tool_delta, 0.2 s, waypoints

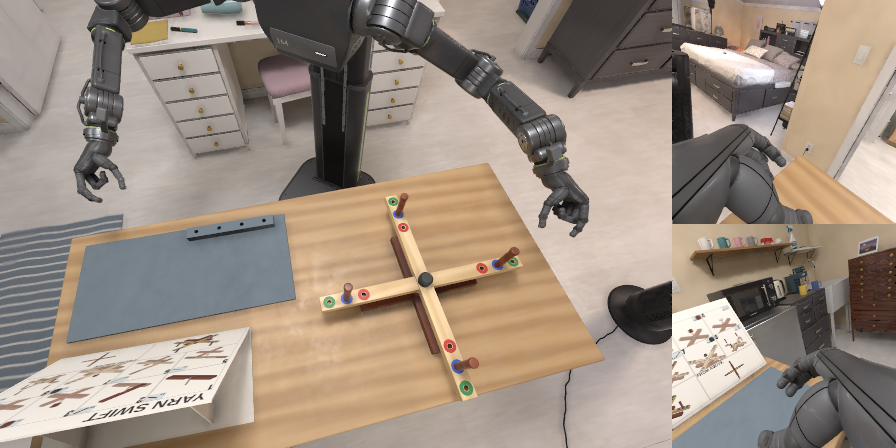R -517 596 411, 51 58 -64, -79 0 -62, 44, tips 12 11 104, 20 68 105, 5 68 105, -8 34 55, -17 33 50. L 480 578 313, -27 59 -76, -95 -2 32, 33, tips 13 -8 104, 12 -71 105, 5 -37 62, -8 -34 56, -18 -33 49. Base. Camera 767, 1 88 48, 100 -1 0

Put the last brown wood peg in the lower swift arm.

R500500500500500500501t500501500i500500500m500500500r500500499l500500500 L514431468502503502499t500500500i500500500m500500500r500500499l500500499 B500500500
